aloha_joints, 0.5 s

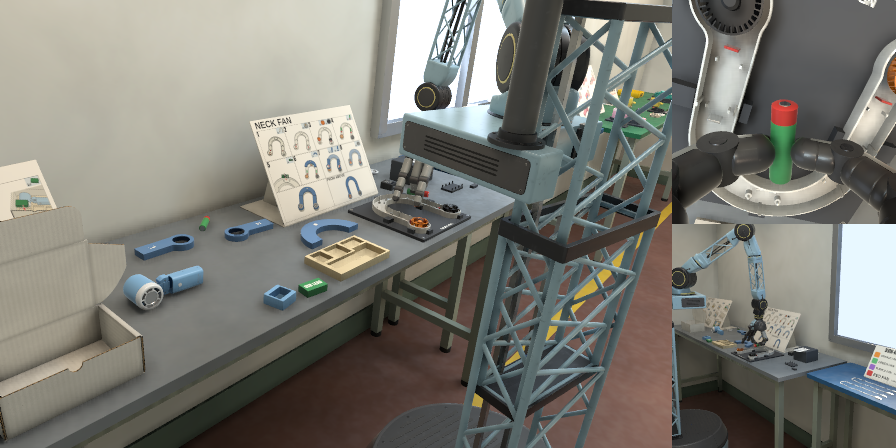R joints 35 50 12 126 -43 10 -102, 495 -180 76, -3 6 -100, -47 88 7, 10, tips 0 -18 158, 30 110 169, 0 15 161, -30 114 166. Torso joints 676. Base. Camera -572 961 626, 72 -57 -40, -59 -80 7
[0.609, 0.876, 0.209, 2.206, -0.758, 0.172, -1.783, 0.07, 0.000, -0.018, 0.158, 0.030, 0.110, 0.169, 0.000, 0.015, 0.161, -0.030, 0.114, 0.166, 0.676, 0.000, 0.000, 0.000]

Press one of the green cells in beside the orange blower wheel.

[0.269, 0.863, -0.013, 2.317, -0.614, -0.034, -1.523, 0.00, 0.000, -0.016, 0.156, 0.030, 0.109, 0.169, 0.000, 0.010, 0.158, -0.030, 0.114, 0.166, 0.676, 0.000, 0.000, 0.000]
